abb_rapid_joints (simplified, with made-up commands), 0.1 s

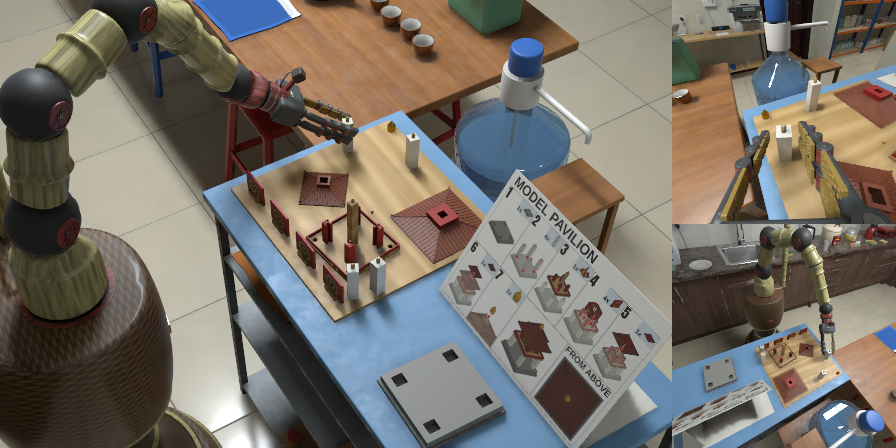R joints -32 14 54 80 -106 41 -37, 709 221 82, 80 -24 -54, -28 -96 0, 46. Torso joints 168. Camera 22 -1242 1507, 28 62 -73, 91 -42 -1
MoveAbsJ [-32.1,13.8,53.9,79.8,-106.1,40.8,-37.3], v10, fine, tool0;
g_MoveTo 46.2;
Set_torso [168.2];

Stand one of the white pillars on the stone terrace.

MoveAbsJ [-32.0,14.3,53.9,79.4,-106.2,40.7,-37.3], v40, fine, tool0;
g_MoveTo 13.2;
